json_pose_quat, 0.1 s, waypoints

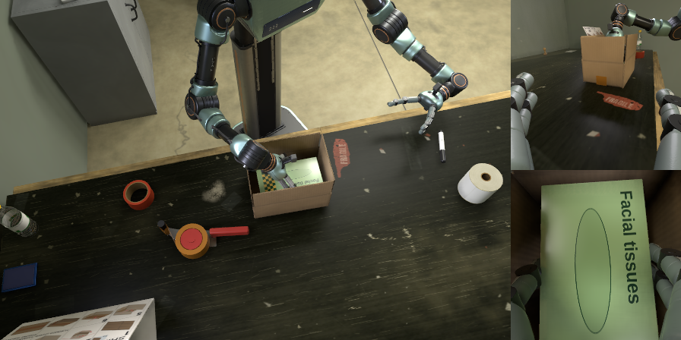R 498 -246 91, 22 52 -83, 92 -40 -1, 103, tips 0 -61 146, 12 59 147, -12 59 147. L 550 201 142, 3 -100 2, -100 -3 -9, 126, tips 0 76 145, 12 -74 147, -12 -74 147. Base. Camera 991 -645 1318, -42 22 -88, 54 84 -5
{"right": {"position": [0.498, -0.246, 0.091], "rotation": [0.166, -0.801, -0.521, -0.244], "gripper": 0.103, "thumb": [0.000, -0.061, 0.146], "index": [0.012, 0.059, 0.147], "middle": [-0.012, 0.059, 0.147]}, "left": {"position": [0.550, 0.201, 0.142], "rotation": [0.474, 0.482, -0.509, 0.533], "gripper": 0.126, "thumb": [0.000, 0.076, 0.145], "index": [0.012, -0.074, 0.147], "middle": [-0.012, -0.074, 0.147]}, "base": [0.000, 0.000, 0.000]}

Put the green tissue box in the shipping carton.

{"right": {"position": [0.498, -0.246, 0.062], "rotation": [0.164, -0.802, -0.520, -0.244], "gripper": 0.089, "thumb": [0.000, -0.040, 0.147], "index": [0.012, 0.042, 0.148], "middle": [-0.012, 0.042, 0.148]}, "left": {"position": [0.551, 0.201, 0.143], "rotation": [0.471, 0.487, -0.510, 0.530], "thumb": [0.000, 0.075, 0.146], "index": [0.012, -0.074, 0.146], "middle": [-0.012, -0.073, 0.147]}}
